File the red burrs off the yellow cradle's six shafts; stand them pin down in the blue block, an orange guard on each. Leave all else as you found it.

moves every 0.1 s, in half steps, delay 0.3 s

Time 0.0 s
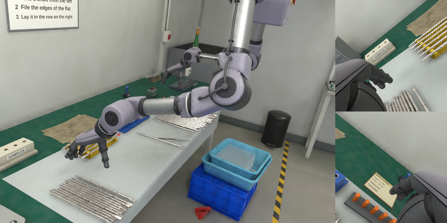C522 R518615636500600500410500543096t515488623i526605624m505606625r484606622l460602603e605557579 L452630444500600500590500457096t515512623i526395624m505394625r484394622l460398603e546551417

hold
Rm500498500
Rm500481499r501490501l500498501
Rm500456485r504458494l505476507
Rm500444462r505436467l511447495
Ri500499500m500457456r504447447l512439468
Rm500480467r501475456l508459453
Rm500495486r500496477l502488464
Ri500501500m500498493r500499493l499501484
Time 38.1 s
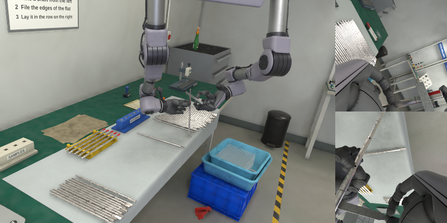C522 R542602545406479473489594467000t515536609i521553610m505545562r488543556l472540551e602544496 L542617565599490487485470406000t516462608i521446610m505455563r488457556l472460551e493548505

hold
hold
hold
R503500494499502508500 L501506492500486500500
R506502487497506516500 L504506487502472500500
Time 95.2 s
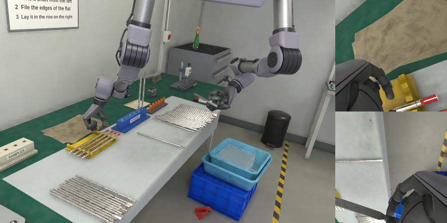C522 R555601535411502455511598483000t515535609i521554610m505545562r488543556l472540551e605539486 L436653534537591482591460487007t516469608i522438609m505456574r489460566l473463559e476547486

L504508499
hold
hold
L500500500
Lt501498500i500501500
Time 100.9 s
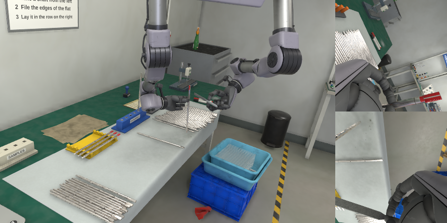C522 R555601535411502455511598483000t515535609i521554610m505545562r488543556l472540551e605539486 L540612569599488499495468405000t515462607i521446609m505455563r488457556l472460551e496548496

R453494569 L500516500
R459498556498500500500 L500512502
R475502536 L500510498
R484500521
R494500511
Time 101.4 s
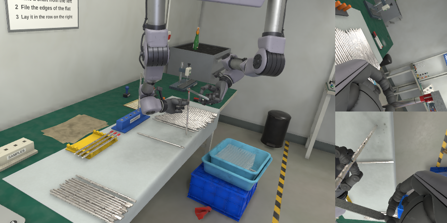C522 R546599548412499453512596476000t515535609i521554610m505545562r488543556l472540551e596545499 L540616569599488499495468405000t515462608i521447609m505455563r488457556l472460551e494548502

hold
R500500498
hold
hold
hold
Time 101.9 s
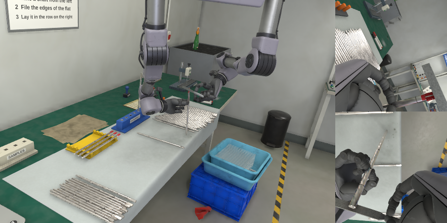C522 R542599554411499453512596476000t515535609i521554610m505545562r488543556l472540551e592546505 L540617570599488499495469405000t517463608i521446609m505455563r488457556l472460551e493548504

R498500510498496502500
R496500522497494504500
R499498530 Lt502486494
R508498524
R523498498
R536498470
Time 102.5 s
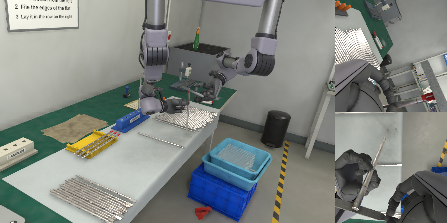C522 R542599556413497452511596475000t515535609i521554610m505545562r488543556l472540551e592547508 L540617570599488499495469405000t517463608i521446609m505455563r488457556l472460551e493548504

R545498451
R543498455500500500500
R510498492
R477500526
R455502547
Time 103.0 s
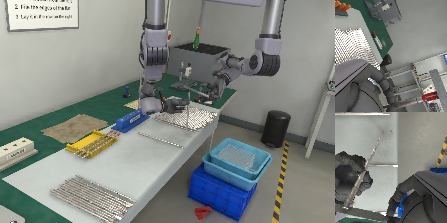C522 R548598553413497451511596475000t514535609i521553609m505545562r488543556l472540551e599546506 L540617569599488499495469405000t516463608i521447609m505455563r488457556l472460551e493548504

R460502542
R492500509
R525498474
R547498452
R543500455
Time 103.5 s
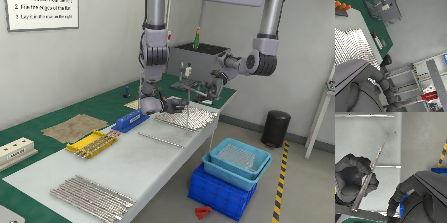C522 R544599558413497451511596475000t514535609i521553609m505545562r488543556l472540551e594547510 L540617570599488499495469405000t516463608i521447609m505455563r488457556l472460551e493548504

R510506490498500502500
R475512526495500505500
R455514549495500507500
R462514542495500505500
R494508509
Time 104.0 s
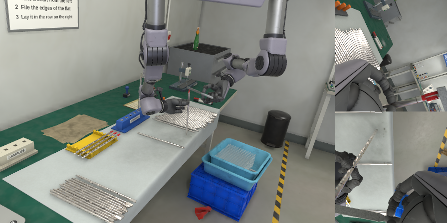C522 R551599551413497451511596475000t514535609i521553609m505545562r488543556l472540551e601546504 L541617569599488499495469405000t516463608i521447609m505455563r488457556l472460551e493548504

R527500472t505517490i499485489
R545498451
R542498457
R510500490
R477502524
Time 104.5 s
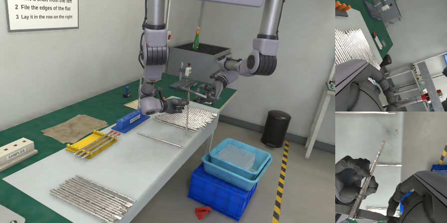C522 R546601556413492451507596471000t514535609i521553609m505545562r488543556l472540551e597547511 L540617570599488499495469405000t516463608i521447609m505455563r488457556l472460551e493548504

R455502547 Lt501487494i499516487
R460502544
R492500509
R525498474
R545498451
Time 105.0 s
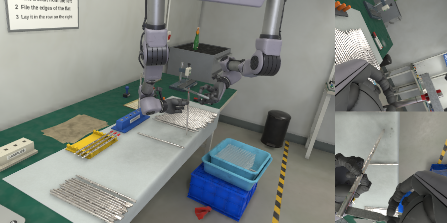C522 R546601556413492451507596472000t514535609i521553609m505545562r488543556l472540551e598547511 L540617570599488499495469405000t516463608i521447609m505455563r488457556l472460551e493548504

R541500453500502502500
R510504465492506511500
R482512474485510518500
R484514489486514520500
R502510498489514514500
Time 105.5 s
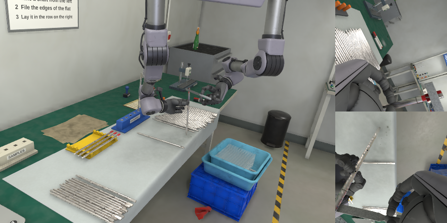C522 R550601551413492451507596471000t514535609i521553609m505545562r488543556l472540551e602546506 L540617570599488499495469405000t516463608i521447609m505455563r488457556l472460551e493548504

R499508518495510507500
R477504538
R460502552
R467502545
R494502509
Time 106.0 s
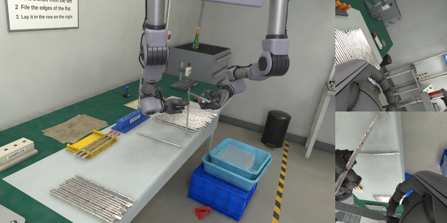C522 R549603550411476462492592462000t514535609i521553609m505545562r488543556l472540551e605546508 L541617569599488499495469405000t516463608i521447609m505455563r488457556l472460551e493548504

R521498471
R540498448
R537498454
R508500491t505518490i499485490
R479502529
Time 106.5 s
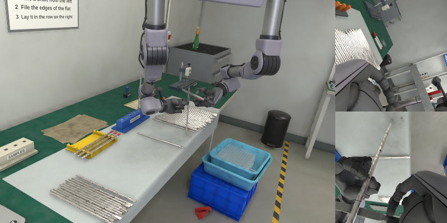C522 R544603555411476462491592462000t514535609i521553609m505545562r488543556l472540551e601548512 L540617570599488499495469405000t516463608i521447609m505455563r488457556l472460551e493548504

R463502548
R466502543
R494500509
R521498473
R540498448
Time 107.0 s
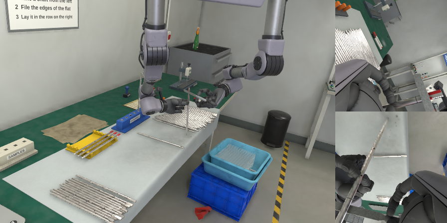C522 R544603555411476462491592462000t514536609i521553609m505545562r488543556l472540551e601548512 L540617570599488499495469405000t516463608i521447609m505455563r488457556l472460551e493548504

R535498451
R505498474
R472494499
R462482518508500491500
R474470522514500480500
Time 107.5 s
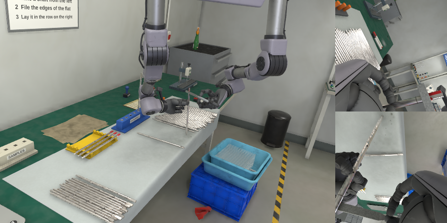C522 R548603550411476462491592462000t514536609i521553609m505545562r488543556l472540551e605546508 L540617569599488499495469405000t516463608i521447609m505455563r488457556l472460551e493548504

R482464523519502475500
R482464523516502477500
R489478514511502486500
R495492505 Lt501488495i499516486
hold
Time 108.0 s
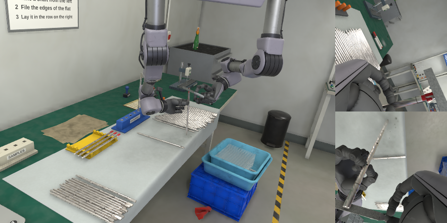C522 R542598553409490461502596471000t515536609i521553609m505545562r488543556l472540551e597546503 L540617569599488499495469405000t516463608i521447609m505455563r488457556l472460551e493548504

R500500500
R502502500498498502500
R506512503493494503500t506518489
R507524507491488506500
R508530510488484510500
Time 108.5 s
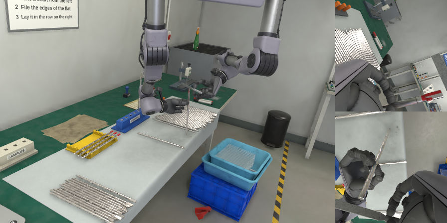C522 R540595555408497461508597475000t515536609i521553609m505545562r488543556l472540551e593545501 L540617570599488499495469405000t515463608i521447609m505455563r488457556l472460551e493548504

R510528512486484510500
R507516518
R507506516
R518500493500500500500
R537498466
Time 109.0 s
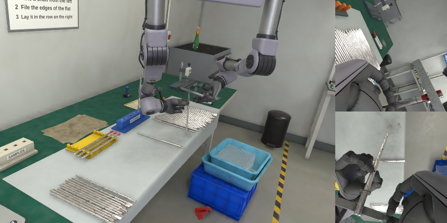C522 R542600557413488453505594467000t515536609i521553609m505545562r488543556l472540551e595548512 L540617570599488499495469405000t515463608i521447609m505455563r488457556l472460551e493548504

R547498452
R540498458
R510500492
R477502526
R455502547
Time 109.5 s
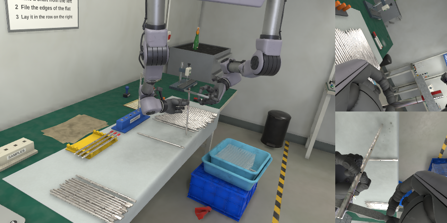C522 R548601553413487452505594466000t515536609i521553610m505545562r488543556l472540551e601547510 L541617570599488499495469405000t515463608i521447609m505455563r488457556l472460551e493548504

R458502543
R492500509
R527498474
R548498450
R543498453500502502500
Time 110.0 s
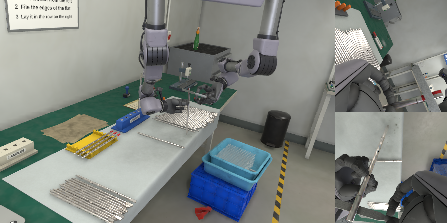C522 R544601558413487452504594466000t515535609i521553610m505545562r488543556l472540551e596548515 L540617570599488499495469405000t515463608i521447609m505455563r488457556l472460551e493548504

R514506466492506511500
R487512483485510518500
R485514491486514520500
R499510496489514514500
R494508513495510507500
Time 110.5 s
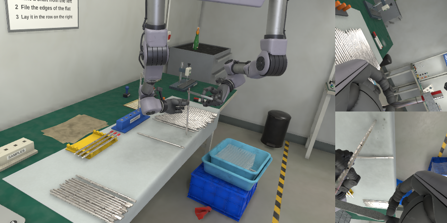C522 R551601549413484453501593464000t515535609i521554610m505545562r488543556l472540551e604546508 L541617569599488499495469405000t515463608i521447609m505455563r488457556l472460551e493548504

R473504536
R461502550
R468502543
R494500509
R521498471
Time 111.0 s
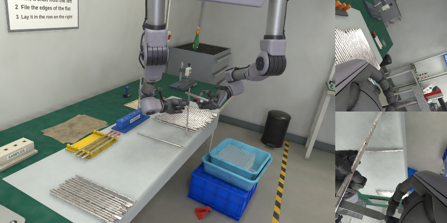C522 R546603552412470463488590457000t515535609i521554610m505545562r488543556l472540551e603547512 L540617570599488499495469405000t515463608i521447609m505455563r488457556l472460551e493548504

R540500448
R537500454
R510500490
R479500527
R462502552
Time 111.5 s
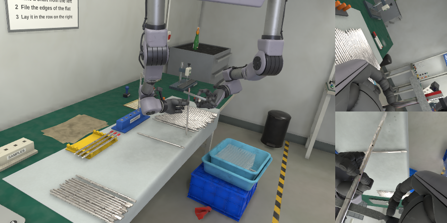C522 R546603552412471463488590458000t515535609i521554610m505545562r488543556l472540551e603547512 L540617569599488499495469405000t515463608i521447609m505455563r488457556l472460551e493548504

R465502547
R494500509
R521498471
R540500448
R535498453
